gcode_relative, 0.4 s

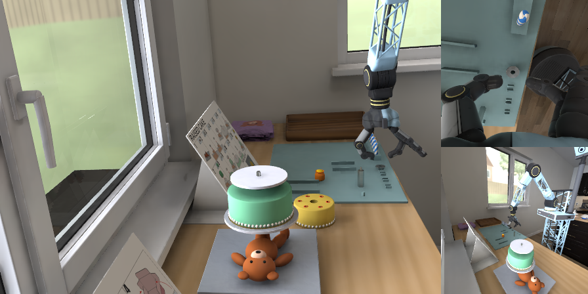R 562 -83 830, -4 -2 -100, -90 -43 4, 42, tips 0 -34 158, 30 123 158, 0 31 160, -30 125 157. Camera 235 1447 1398, 51 -81 -31, -86 -51 -9

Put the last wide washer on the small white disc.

G91 G1 X1.2 Y0.6 Z-23.6 A0.0 B0.0 C0.0 S42.7
